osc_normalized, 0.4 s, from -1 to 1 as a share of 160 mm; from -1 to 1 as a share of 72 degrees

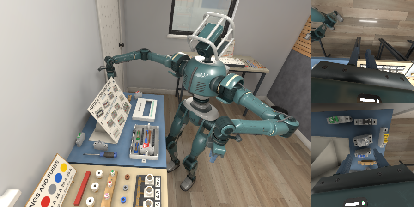R 428 -584 151, 0 1 -100, -48 -88 -1, 63. L 395 381 197, 0 1 -100, 77 64 0, 22. Base. Camera 949 566 847, -54 -61 -58, -77 63 6

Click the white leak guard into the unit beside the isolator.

[0.036, -0.043, -0.258, 0.001, -0.001, -0.010, -0.15, 0.000, 0.000, 0.000, 0.000, 0.000, 0.000, 0.60, 0.000, 0.000, 0.000]
